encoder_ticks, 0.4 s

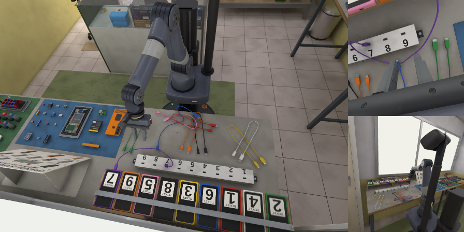R joints 17 25 83 6 53 -18, 557 -128 163, 35 -1 -94, -3 -100 0, 31. Torso joints 463. Base. Camera 892 137 908, -52 -15 -84, -15 99 -8
2238,2331,2989,2121,2649,1840,31,463,0,0,2048

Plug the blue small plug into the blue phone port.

2186,2264,3145,2107,2560,1892,31,463,0,0,2048
